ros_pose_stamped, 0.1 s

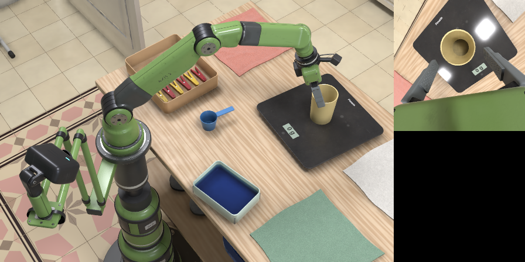R 566 218 1005, 32 6 -95, 18 -98 0, 104. Camera 450 -1051 2369, -13 61 -78, 99 16 -4
pose: {position: {x: 0.5659, y: 0.2181, z: 1.0045}, orientation: {x: -0.982, y: -0.090, z: -0.165, w: 0.015}}
gripper: {position: 0.1040}

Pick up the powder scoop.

pose: {position: {x: 0.5351, y: 0.2145, z: 1.0168}, orientation: {x: -0.986, y: -0.110, z: -0.125, w: 0.002}}
gripper: {position: 0.0920}
